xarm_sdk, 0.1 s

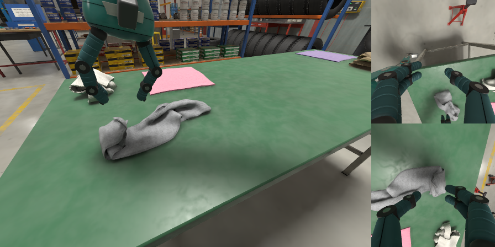R 448 45 934, -6 22 -97, -26 94 23, 48, tips 0 -33 145, 12 32 146, -12 32 146. L 379 341 1001, 0 0 -100, 100 -3 0, 45, tips 0 32 145, 12 -30 146, -12 -31 146. Base. Head -11 37. Camera 193 -17 1045, 78 -16 -60, -20 -98 0
right.set_servo_cartesian([448.5, 45.0, 933.9, 166.6, -0.1, -164.7])
right.set_gripper_position(320)
right.move_thumb(0.0, -32.9, 145.4)
right.move_index(11.5, 31.7, 146.5)
right.move_middle(-11.5, 31.8, 146.4)
left.set_servo_cartesian([379.1, 340.9, 1000.7, 180.0, -0.1, 88.5])
left.set_gripper_position(305)
left.move_thumb(0.0, 31.8, 145.4)
left.move_index(11.5, -30.4, 146.3)
left.move_middle(-11.5, -30.9, 146.3)
base.move(0.0, 0.0, 0.0)
head.move(-11.5, 37.1)

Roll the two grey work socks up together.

right.set_servo_cartesian([446.3, 56.6, 935.7, 173.3, -0.1, -164.7])
right.set_gripper_position(323)
right.move_thumb(0.0, -32.7, 145.3)
right.move_index(11.5, 31.3, 146.4)
right.move_middle(-11.5, 31.4, 146.4)
left.set_servo_cartesian([379.3, 341.0, 1000.8, 180.0, -0.1, 88.5])
left.set_gripper_position(306)
left.move_thumb(0.0, 32.3, 145.4)
left.move_index(11.5, -30.4, 146.2)
left.move_middle(-11.5, -30.9, 146.4)
base.move(0.0, -0.1, 0.0)
head.move(-11.6, 37.0)
